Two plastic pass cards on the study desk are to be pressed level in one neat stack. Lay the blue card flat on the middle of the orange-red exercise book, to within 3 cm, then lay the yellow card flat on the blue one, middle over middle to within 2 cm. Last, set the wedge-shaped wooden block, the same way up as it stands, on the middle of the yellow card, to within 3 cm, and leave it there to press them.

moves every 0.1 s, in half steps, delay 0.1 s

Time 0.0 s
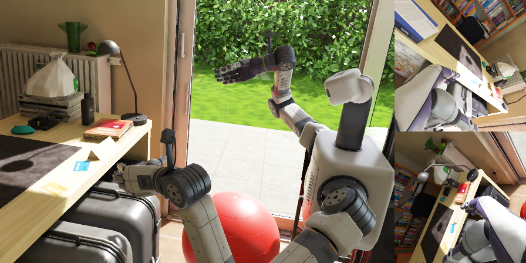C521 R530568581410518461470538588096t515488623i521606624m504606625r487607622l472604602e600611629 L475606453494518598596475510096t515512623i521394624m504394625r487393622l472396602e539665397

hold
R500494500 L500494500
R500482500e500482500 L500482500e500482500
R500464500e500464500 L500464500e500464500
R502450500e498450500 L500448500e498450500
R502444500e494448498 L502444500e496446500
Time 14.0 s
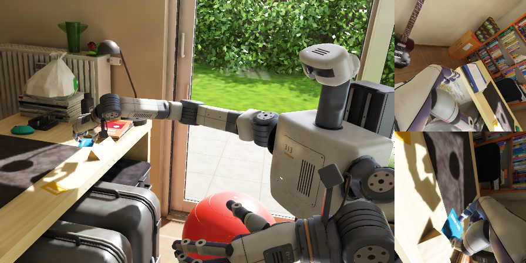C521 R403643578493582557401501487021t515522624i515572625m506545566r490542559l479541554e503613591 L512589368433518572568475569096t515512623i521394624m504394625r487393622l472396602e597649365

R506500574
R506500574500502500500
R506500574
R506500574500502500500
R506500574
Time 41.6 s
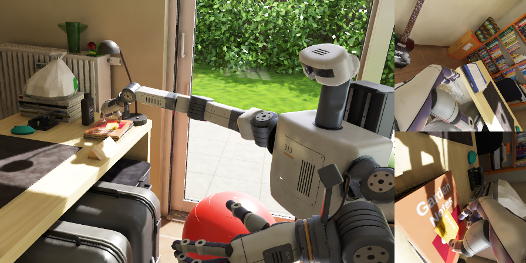C521 R409649652496582557400501491029t515516625i515578626m506543572r490540564l478538558e511611599 L512589368433518572568475569096t515512623i521394624m504394625r487393622l472396602e597649365

R507474434482504507500
R510492419473506511500l501500501
R512498417467508514500
R510500417461508514500
R510500417461508514500
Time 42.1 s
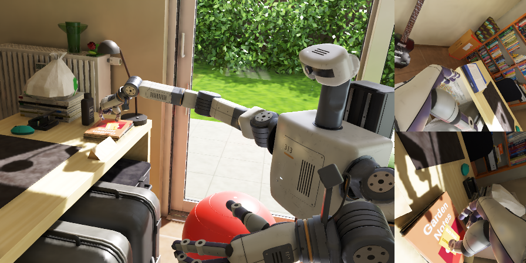C521 R411643636492590543400493496030t515516625i515578626m507543574r490540566l479539559e520608606 L512589368433518572568475569096t515512623i521394624m504394625r487393622l472396602e597649365

R510500417461508514500
R510500417461508514500
R510500417461508514500
R510502419461508514500
R510506419461508514500
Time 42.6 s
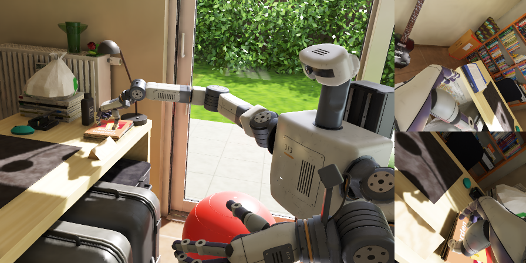C521 R413643612480598510403479508030t515516625i515578626m507543574r490540566l479539560e529602611 L512589368433518572568475569096t515512623i521394624m504394625r487393622l472396602e597649365

R510512421461508514500
R509518435467508514500
R507520452475506511500
R505516474484502505500
R501506490
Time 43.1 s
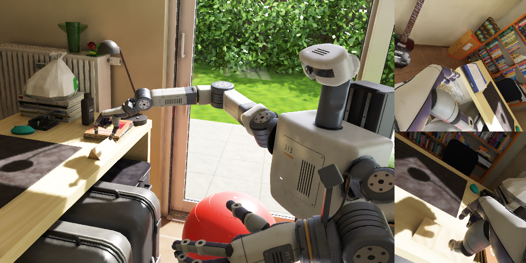C521 R414646595469594485406472521030t515516625i515578626m507543574r490540566l479539560e533600613 L512589368433518572568475569096t515512623i521394624m504394625r487393622l472396602e597649365

R500500500498500500500
hold
R500500500
hold
Rt500499500i500502500
Rt500494500i501508501m499501511r500499505l500500501
Rt500484501i503518501m498511533r499501525l501498514
Rt500477499i505520500m498539547r496527550l499510538
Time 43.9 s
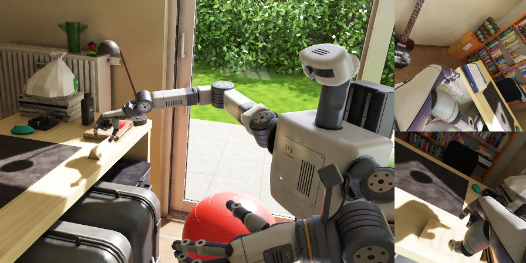C521 R414647595469594484406473522032t515514625i515581626m506543577r490540568l479539560e533600613 L512589368433518572568475569096t515512623i521394624m504394625r487393622l472396602e597649365

Rt500479498i505518498m498559537r496560548l493541546
Ri503510497m499551516r498560527l490562528
Rm500526502r501534506l494553504
Rm500509499r501514498l500524495
Rr500508499l502508497
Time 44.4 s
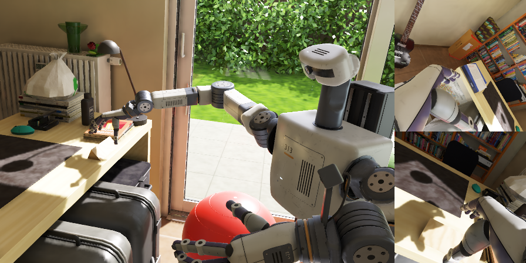C521 R414647595469594484406473521096t515489623i520602625m504604625r487599623l471594607e533600613 L512589368433518572568475569096t515512623i521394624m504394625r487393622l472396602e597649365

hold
Rl500503499
Rl499503498
hold
hold
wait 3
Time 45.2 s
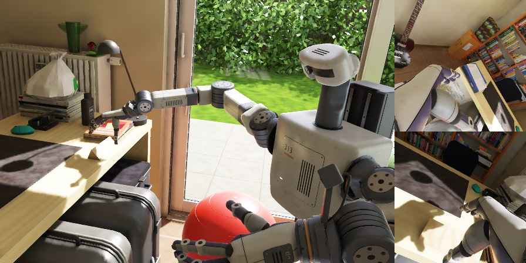C521 R414647595469594484406473521096t515488623i520601626m504606625r487607622l473601604e533600613 L512589368433518572568475569096t515512623i521394624m504394625r487393622l472396602e597649365

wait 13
R500508500t500511501i501496500m500492500r500493500l500493503
R500516500t500516501i501491500m500487500r500488500l500489505
R502524500t500514500m500487500l500488504
R502524500500502500500t500512500i500495498m500488500r500489500l500487501
R502522500t500514500i500493499m500488500r500489500l500489500
R500522500500502500500t500514500i500490499m500488500r500489500
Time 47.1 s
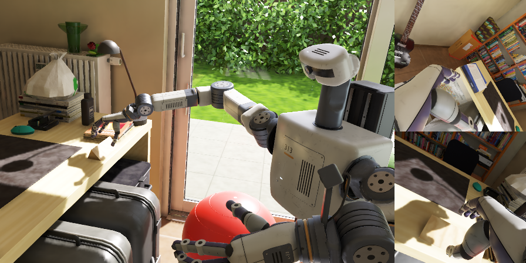C521 R415651595469594484406473522071t515505624i521591626m504591625r487594622l473585610e533600613 L512589368433518572568475569096t515512623i521394624m504394625r487393622l472396602e597649365

R500524500500502500500t500512500i500488500m500488500r500489500l499492499
R500524500t500509500i500488500m500488500r500488500l499496500
R500524500500502500500t500502500i500488500m500494500r500488500l500496500
R500522500500502500500t500502500i500495500m500495500r500494500
R500518500500502500500t500498500i500501500m500499500r500494499l500497500
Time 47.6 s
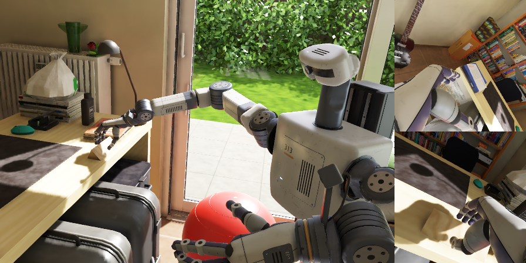C521 R415656595469594484407473523037t515522624i521574625m504574625r487575622l472574609e532600612 L512589368433518572568475569096t515512623i521394624m504394625r487393622l472396602e597649365

R500514500t500504500i500499500m500499500r500498500l500499500
Rt501509498i500496499m500498499r500497499l500497500
R500504500t501515497i500492499m500496499l500501500
Ri500493499m500495499l500497500
Rl500497500
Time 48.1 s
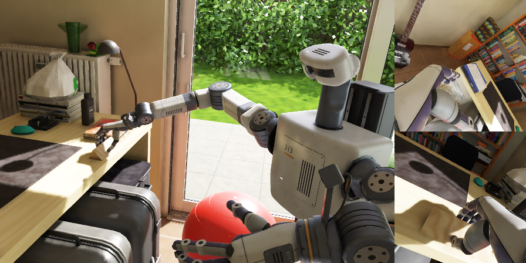C521 R415659595468594485407472524032t515524624i521571625m504572625r487572622l472571609e532601612 L513589368433518572568475569096t515512623i521394624m504394625r487393622l472396602e597649365

Rl500496500
Rr500499500l500499500
Rt500509498i499495499
Rt500507499i499496500l501499500
Rt500506499i500497499
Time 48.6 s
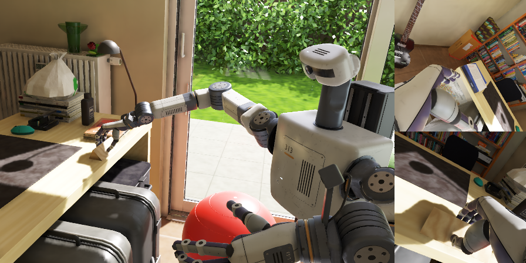C521 R415658595469594485407473524030t516525624i521570625m504571625r487572622l472570609e532601612 L513589368433518572568475569096t515512623i521394624m504394625r487393622l472396602e597649365

R502506500t500505499m500497499
R510506499t500504500i500498500m500497500
R520506497t500503500i500498500l500499500
R528506495t500504499
R530506494t499502499
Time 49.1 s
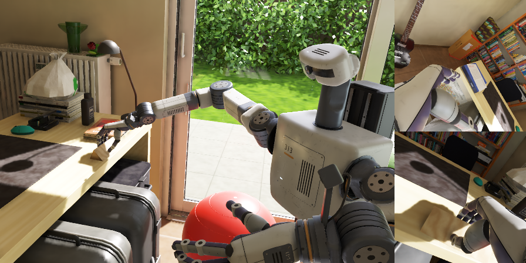C521 R417658594468594485407472524030t517526624i521571626m504571626r487572622l473569609e533600613 L512589368433518572568475569096t515512623i521394624m504394625r487393622l472396602e597649365

R526506497t499501499m500497499e522496509
R518506497t499500500i500498499e512500505
hold
R504506500t499503500i500497500
Rt499505499i500496499
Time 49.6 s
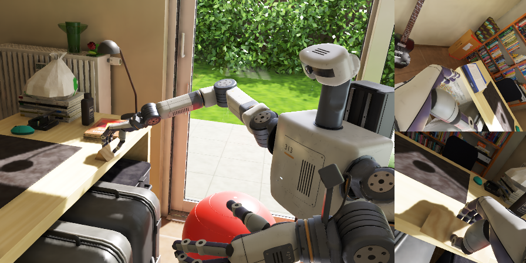C521 R422658593468594485407472524030t517525624i521571625m503571625r487571622l473569609e537598614 L512589368433518572568475569096t515512623i521394624m504394625r487393622l472396602e597649365

Rt499506499m501497499
Rt499505499i500496499
R500500500t499500500i500501500m500501500r500503500l500504501
R500496500t498490501i500508501m500509501r500510500l499511501
R500494500t498483500i500514500m500511500r500513500l500517500
R500492500500500502500t499484500m500512500r500511500
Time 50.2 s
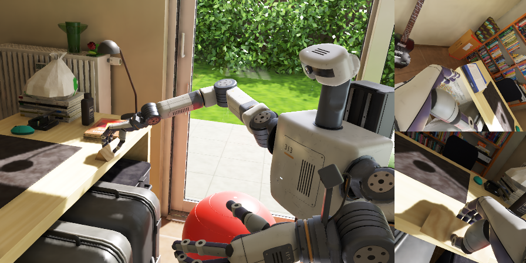C521 R422658593469594485407473524034t516524624i521573625m504574626r487575622l472574610e537598614 L512589368433518572568475569096t515512623i521394624m504394625r487393622l472396602e597649365

R504496506502500508500l501508499
R509502510503500514500
R511506511505500516500
R510508507503500516500l500501499
R508512504l499502499
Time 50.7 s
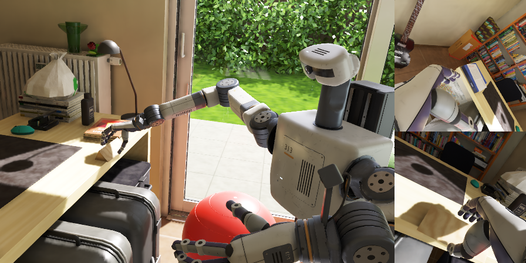C521 R423658595460591487410464523062t515508624i521585625m504585626r487586622l473589609e541598616 L512589368433518572568475569096t515512623i521394624m504394625r487393622l472396602e597649365

R504516500500500504500
R500512500l499502499
hold
hold
Rl499502499
